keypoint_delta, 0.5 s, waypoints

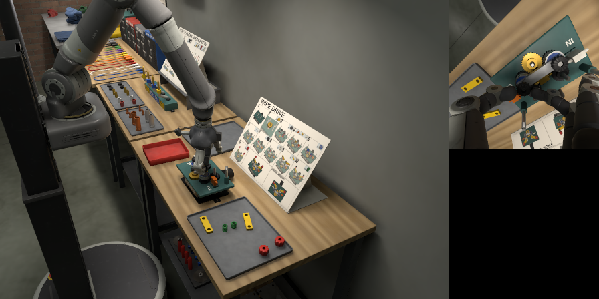R -69 742 1091, 0 100 0, 23 0 97, 25, tips 0 -25 158, 30 113 167, 0 23 160, -30 116 164. Base. Camera 863, 0 52 85, 100 -1 0

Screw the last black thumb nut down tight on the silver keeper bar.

R500500500541500518458501482t500501500i500511490m500500500r500508493 B500500500
